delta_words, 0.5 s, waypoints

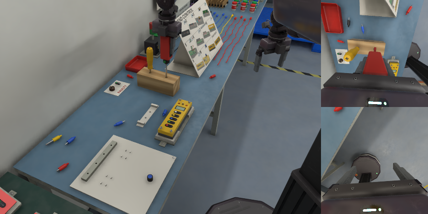R 446 558 957, 0 100 0, 94 0 33, 110. L 21 507 1011, 0 100 0, 88 0 -47, 42. Base. Camera 1493, -1 63 78, 100 1 0

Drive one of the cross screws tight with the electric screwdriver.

R right 0 L left 2 up 83 near 37 tipaway 0 close 10
